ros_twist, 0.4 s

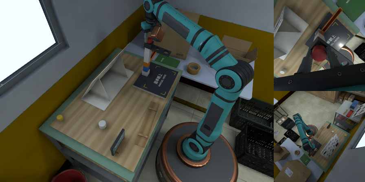R 604 -261 339, 0 -1 -100, -64 -77 0, 37. Base. Camera 297 618 959, 25 -58 -78, -90 -43 4

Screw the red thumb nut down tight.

twist: {linear: {x: 0.002, y: 0.001, z: -0.002}, angular: {x: 0.00, y: 0.00, z: -1.00}}
gripper: {position: 0.029}
cmd_vel: {linear: {x: 0.000, y: 0.000}, angular: {z: 0.000}}
